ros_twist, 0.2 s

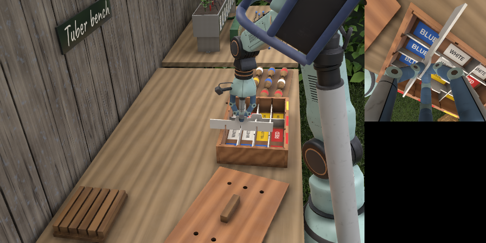R 274 -187 143, 4 6 -100, 23 -97 -5, 0, tips 0 -9 146, 5 5 144, -5 5 145. Base. Camera -81 975 846, 39 -77 -50, -91 -40 -9

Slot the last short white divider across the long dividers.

twist: {linear: {x: -0.101, y: -0.162, z: -0.009}, angular: {x: -0.01, y: 0.00, z: -0.17}}
gripper: {position: 0.020}
thumb: {thumb_x: 0.000, thumb_y: 0.000, thumb_z: 0.000}
index: {index_x: 0.000, index_y: 0.000, index_z: 0.000}
middle: {middle_x: 0.000, middle_y: 0.000, middle_z: 0.000}
cmd_vel: {linear: {x: 0.000, y: 0.000}, angular: {z: 0.00}}
